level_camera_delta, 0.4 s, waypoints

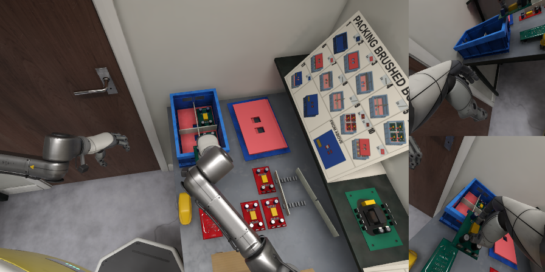R 5 807 360, 3 100 3, -16 -3 99, 13, tips 15 30 134, 16 71 135, 7 48 68, -11 47 60. L -332 866 388, 4 100 -4, -68 0 -74, 81, tips 11 -3 134, 25 -99 135, 7 -100 135, -12 -100 131. Base. Camera 1766, 0 88 48, 100 0 0

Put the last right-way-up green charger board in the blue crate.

R440509607501500500487t501516495i502484496m500499500r500499500 L499500500500500500501t500501500i500500500m500500500r500500500 B500500500
